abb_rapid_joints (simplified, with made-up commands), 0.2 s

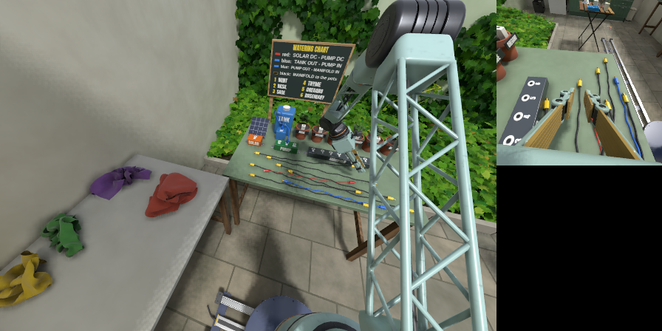R joints -5 56 92 -55 58 -38, 855 -165 99, -7 -70 -71, -99 10 0, 27. Torso joints 152. Base. Camera 56 235 782, 65 22 -73, 31 -95 0
MoveAbsJ [-4.9,55.7,91.7,-54.7,58.5,-38.4], v10, fine, tool0;
g_MoveTo 26.7;
Set_torso [152.1];
Set_base [0.0,0.0,0.0];

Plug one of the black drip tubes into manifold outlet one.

MoveAbsJ [-4.5,56.6,92.3,-57.6,58.6,-36.6], v100, fine, tool0;
Set_base [0.1,-0.2,0.0];
